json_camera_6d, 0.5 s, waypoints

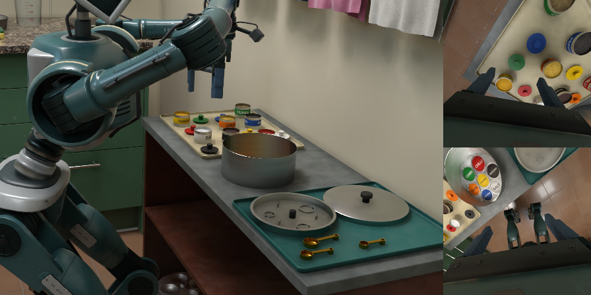R -7 -147 1554, -6 94 35, -1 35 -94, 110. L -63 -186 2126, -5 94 34, 78 25 -58, 88. Base. Camera 1441, 6 -94 -35
{"right": {"position": [-0.007, -0.147, 1.554], "rotation": [0.998, 0.060, 0.009, -0.012, 0.349, -0.937], "gripper": 0.110}, "left": {"position": [-0.063, -0.186, 2.126], "rotation": [0.626, -0.236, 0.743, 0.778, 0.251, -0.576], "gripper": 0.088}, "base": [0.000, 0.000, 0.000]}

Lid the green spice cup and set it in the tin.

{"right": {"position": [-0.007, -0.147, 1.554], "rotation": [0.998, 0.060, 0.009, -0.013, 0.349, -0.937], "gripper": 0.110}, "left": {"position": [-0.066, -0.145, 2.141], "rotation": [0.626, -0.242, 0.742, 0.779, 0.248, -0.576], "gripper": 0.030}, "base": [0.000, 0.000, 0.000]}
